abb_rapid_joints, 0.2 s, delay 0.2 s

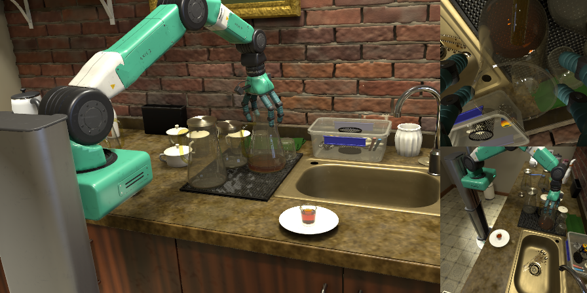R joints 15 58 62 -2 52 -77, 703 -176 184, 14 -7 -99, 45 89 0, 87, tips 19 -52 147, 18 51 147, -18 51 147, -18 -51 147. Torso joints 931. Camera -675 -690 608, 85 42 -33, 42 -91 -8
MoveAbsJ [14.7,57.6,61.8,-2.1,52.0,-76.8], vmax, fine, tool0;
g_MoveTo 87.1;
Set_thumb [18.8,-51.7,146.9];
Set_index [18.4,51.4,146.7];
Set_middle [-18.4,51.0,146.8];
Set_ring [-18.4,-51.0,146.7];
Set_torso [931.2];

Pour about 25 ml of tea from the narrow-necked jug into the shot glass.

MoveAbsJ [13.4,46.8,77.1,-5.6,41.1,-73.0], vmax, fine, tool0;
g_MoveTo 95.3;
Set_thumb [18.7,-54.9,146.7];
Set_index [18.4,55.2,147.0];
Set_middle [-18.4,54.9,146.7];
Set_ring [-18.4,-54.8,146.5];
